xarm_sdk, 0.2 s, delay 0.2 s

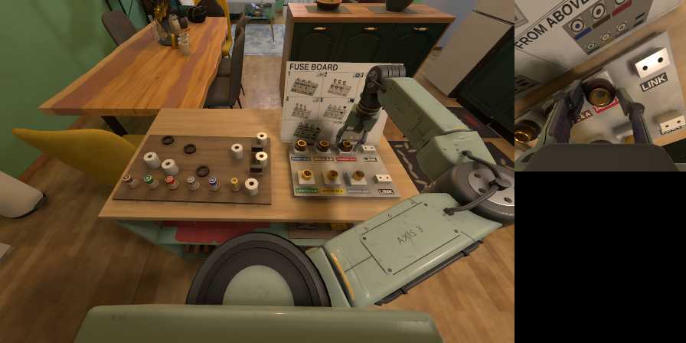R 723 -341 59, 0 0 -100, -51 -86 0, 58. Base. Head 1 53. Camera 230 1 536, 60 1 -80, 1 -100 0
arm.set_servo_cartesian([722.7, -341.3, 59.4, 179.9, 0.0, -30.5])
arm.set_gripper_position(408)
base.move(0.0, 0.0, 0.0)
head.move(0.8, 53.4)

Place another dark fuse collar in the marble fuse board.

arm.set_servo_cartesian([722.2, -340.3, 73.2, 179.9, 0.0, -30.5])
arm.set_gripper_position(426)
base.move(-0.1, -0.1, 0.0)
